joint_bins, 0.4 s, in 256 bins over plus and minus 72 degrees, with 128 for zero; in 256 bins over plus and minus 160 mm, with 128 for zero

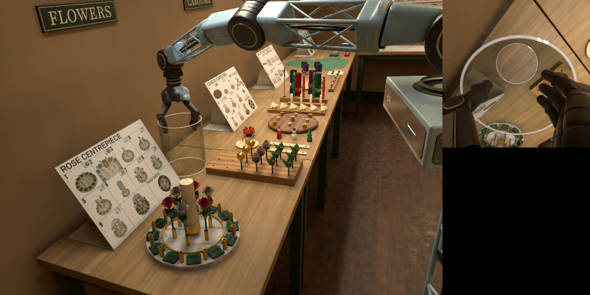R joints 21 82 -30 34 31 68 112, 879 -459 193, 0 -1 -100, -87 -50 0, 95, tips 0 -60 176, 30 58 178, 0 58 178, -30 58 178. Torso joints 732. Camera 377 817 692, 23 -88 -41, -97 -22 -7

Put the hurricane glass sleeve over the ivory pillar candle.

128 128 128 128 128 128 128 202 128 117 128 128 139 128 128 139 128 128 139 128 128
